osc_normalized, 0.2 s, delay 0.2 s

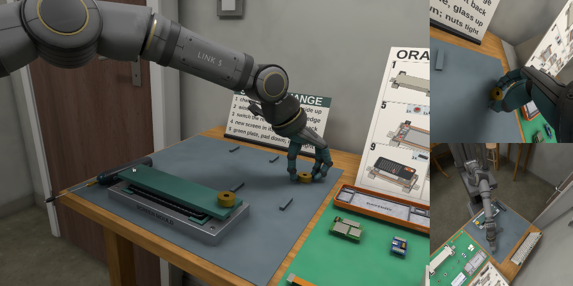R 707 -105 16, 0 0 -100, 92 -39 0, 34, tips 13 16 105, 20 62 106, 5 63 105. Base. Camera 240 -469 286, 52 78 -34, 83 -55 2

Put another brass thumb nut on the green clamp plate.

[0.000, 0.000, 0.000, 0.000, 0.000, 0.000, 0.52, 0.001, 0.016, -0.001, 0.000, -0.022, 0.000, 0.000, -0.016, 0.000, 0.000, 0.000, 0.000]
